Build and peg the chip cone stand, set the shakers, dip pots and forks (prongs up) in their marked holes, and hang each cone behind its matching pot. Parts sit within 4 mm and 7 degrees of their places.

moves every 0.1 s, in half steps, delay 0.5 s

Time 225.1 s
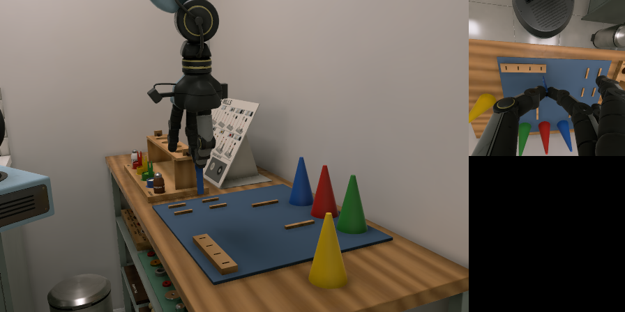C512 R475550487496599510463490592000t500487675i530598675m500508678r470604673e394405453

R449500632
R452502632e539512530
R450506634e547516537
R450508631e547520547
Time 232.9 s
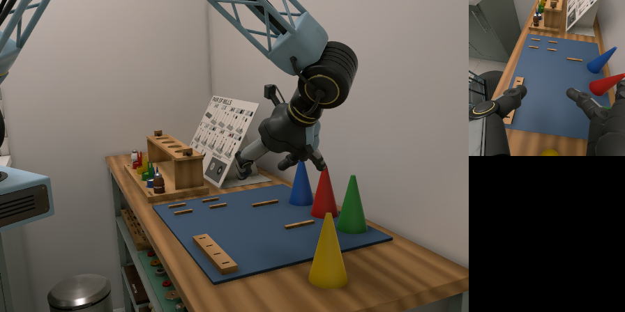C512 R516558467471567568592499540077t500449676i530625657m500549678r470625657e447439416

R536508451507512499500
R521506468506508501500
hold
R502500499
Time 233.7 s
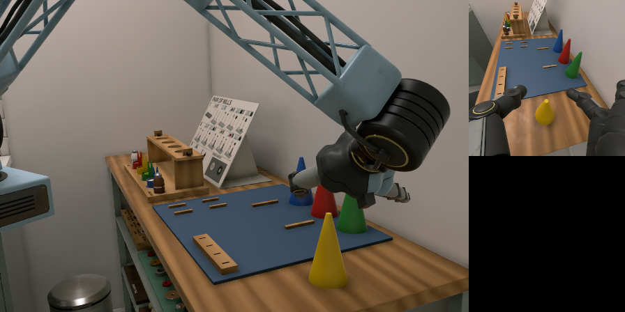C512 R538559435491553584599500511077t500449676i530625657m500549678r470625657e452455397

R499554508
R500564503
R500570500
R500570500
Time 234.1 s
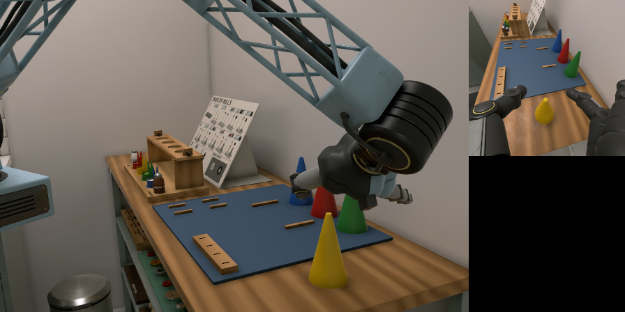C512 R538559435491553584599500510077t500449676i530625657m500549678r470625657e452456397

R500570500499500498500
R500570500
R500570500
R500568500
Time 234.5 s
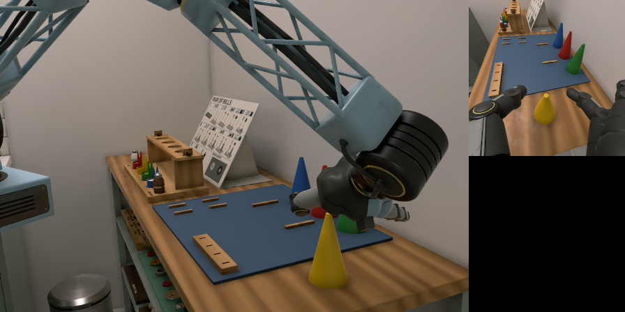C512 R538570436491553584599500511077t500449676i530625657m500549678r470625657e455461396

R500550500
R500530500
R500512500
hold
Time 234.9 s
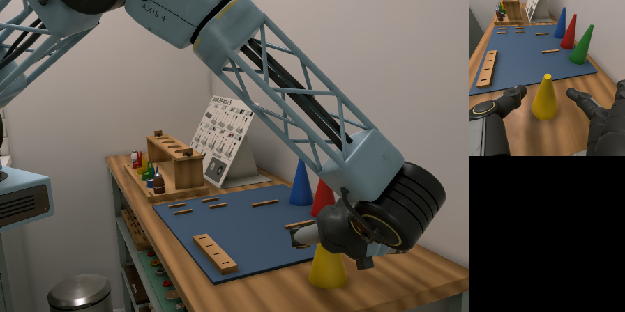C512 R538587436491553584599500511077t500449676i530625657m500549678r470625657e461473393

hold
hold
hold
Rt500504500m500496500
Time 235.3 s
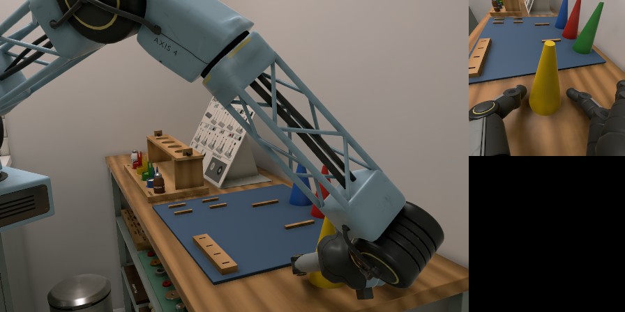C512 R538596436491553584599500511077t500449676i530625657m500549678r470625657e463478392

Rt500507500m500493500
Rt500510500m500490500
Rt500512500m500489500
Rt500512500m500488500
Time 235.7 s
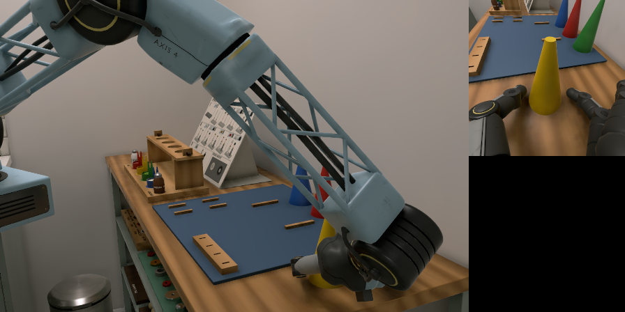C512 R538597436491553584599500511077t500449676i530625657m500549678r470625657e463478392

Rt500512500m500488500
Rt500502499i500499501m500495499r500499501
Rt500506498i500494505m500488497r500495505
Rt500510497i500493506m500481495r500493506
Rt500512497i500492506r500493506
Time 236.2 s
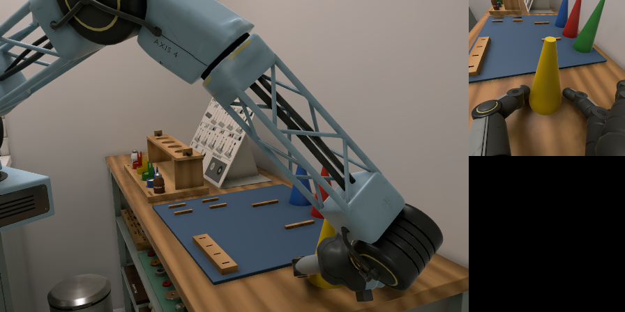C512 R538597436491553584599500511057t500458676i530625657m500539678r470625657e463478392

R500490500t500513497i500492506m500481495r500492506
R498472501i500492506r500492506
R497468505i500492505r500492506
R494480515i500492505r500492505
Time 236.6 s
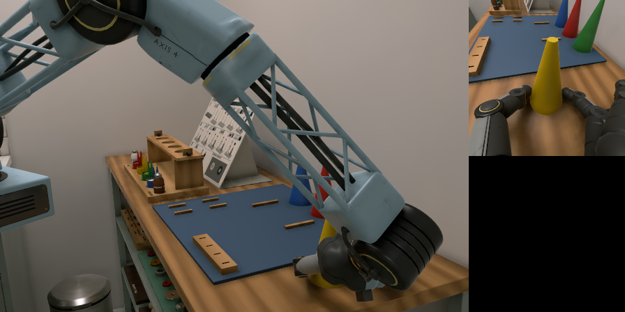C512 R538597436491553584599500511055t500459676i530620660m500537678r470621660e463478392

R491494525i500492505r500492505
R488498530i500492505r500492505
R486496534i500492505r500492505
R484496538i500492504
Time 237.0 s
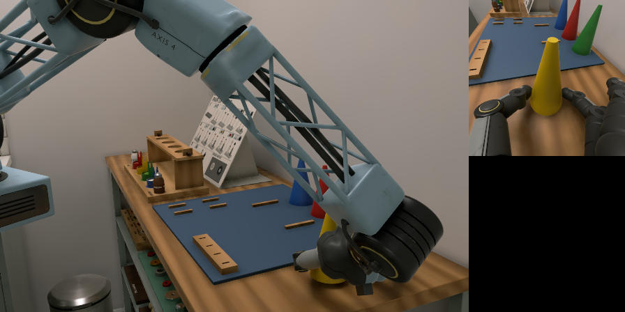C512 R538593436491553584599500511054t500460676i530612666m500537678r470614666e462476392

R485496542489500499500e490466516
R483494546468500498500e483428549
R482490548448500495500i500497501e477398584
R480488552437500494500e470390600
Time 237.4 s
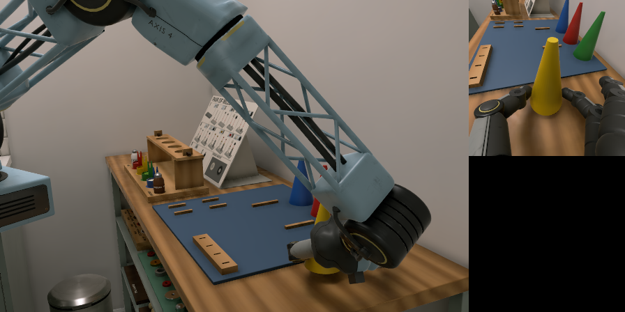C512 R535591443491553584599500511054t500460676i530602673m500537678r470603673e461472395

R482490548434500494500e468400604
R487488541439498494500e474420602
R490488539447498494500e478438601
R489490534449500494500e483450605
